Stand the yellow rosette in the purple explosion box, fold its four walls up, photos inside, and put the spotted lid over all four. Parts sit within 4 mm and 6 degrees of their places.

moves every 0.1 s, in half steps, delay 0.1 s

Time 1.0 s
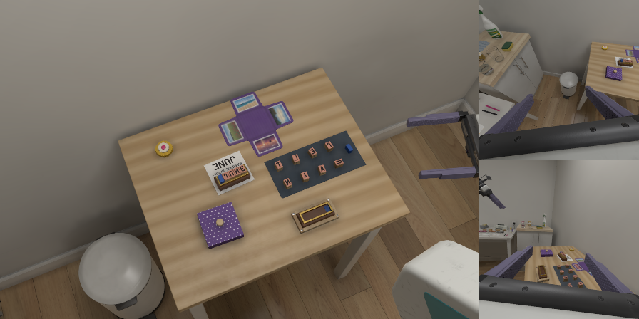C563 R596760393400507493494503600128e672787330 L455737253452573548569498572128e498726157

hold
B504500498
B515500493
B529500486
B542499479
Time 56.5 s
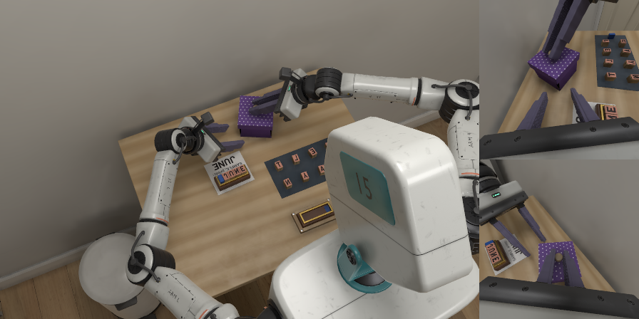C563 R503799444435573520530501595018e620741412 L489813429553571546566500425057e448767323

R504508501
R502510501
R502510501
R500508500
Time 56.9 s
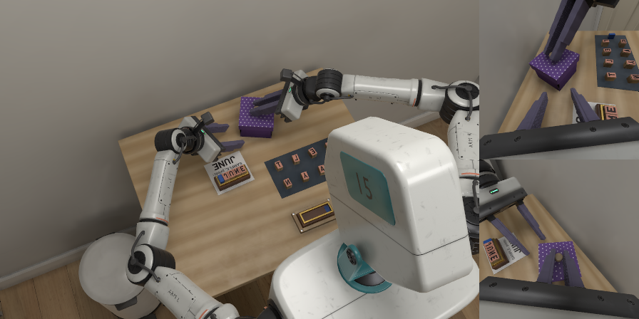C563 R504800444435573520530501595018e620742412 L489813429553571546566500425057e448767323

hold
R500502500
hold
hold
R500502500501500498527
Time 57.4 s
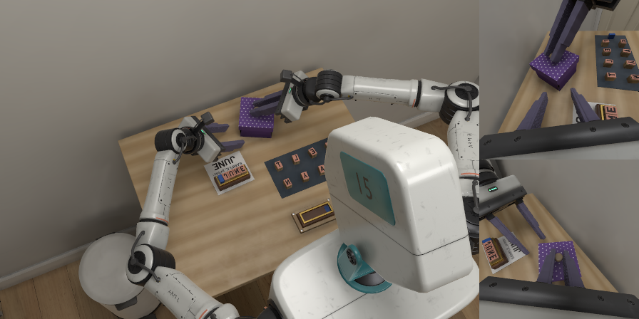C563 R504801444435573520530501595018e620743412 L489813429553571546566500425057e448767323

R500500500
hold
hold
hold
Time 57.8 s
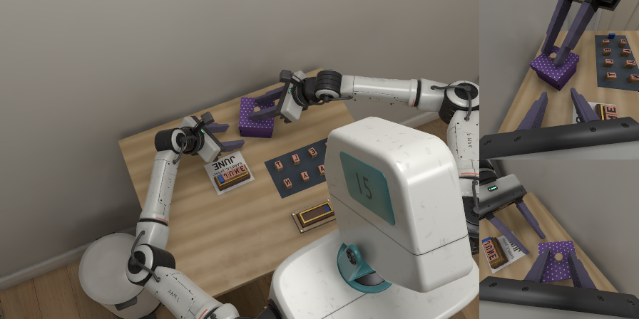C563 R504801444435573520530500595045e620742412 L489813429553571546566500425057e448767323

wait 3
R500498500 L495492496
R500496500 L488474490
R504488499 L480454482
R509474496 L472438475
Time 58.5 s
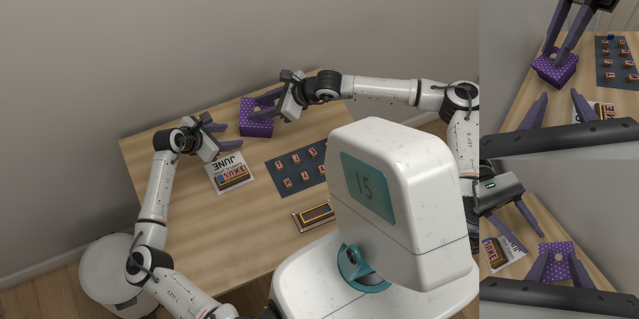C563 R504800444435573520530500595045e620742412 L488809428553571546566500425057e445765321

R521454493 L472440475
R532436488 L479454480
R543432487 L489472489
R546432486
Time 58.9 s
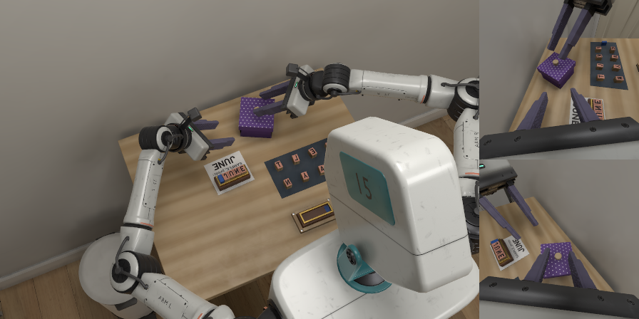C563 R510789442435573521530500595045e628737410 L482797423553571546566500425057e441761318

R541446487 L498498499
R530462490
R516478494
hold
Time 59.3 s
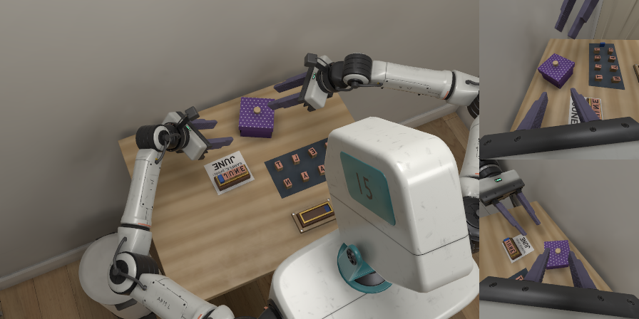C563 R517778440435573520530500595045e634733408 L482796423553571546566500425057e441761318

hold
hold
hold
R500500500
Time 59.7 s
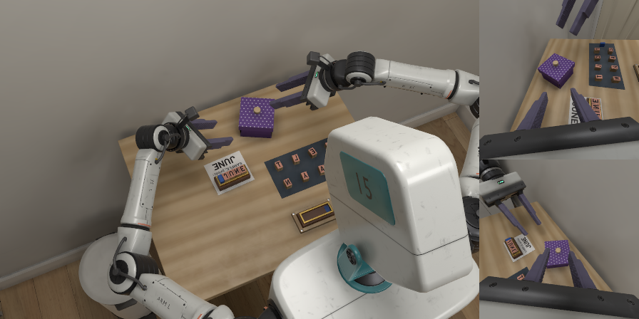C563 R518778440435573520530500595045e634733408 L482796423553571546566500425057e441761318

hold
hold
hold
hold
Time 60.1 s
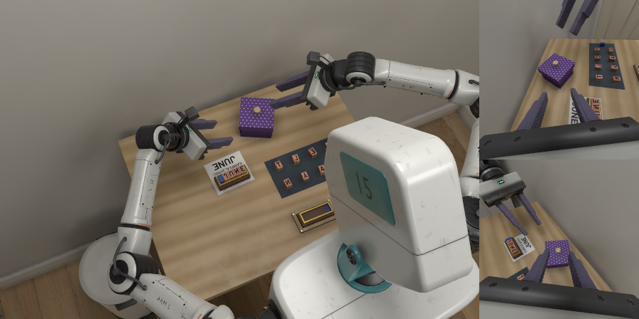C563 R518778440435573520530500595045e634733408 L482797423553571546566500425057e441761318

hold
hold
hold
hold
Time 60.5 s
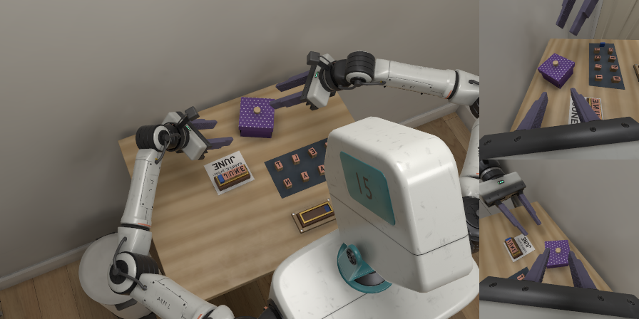C563 R518778440435573520530500595045e634733408 L482797423553571546566500425057e441761318

done
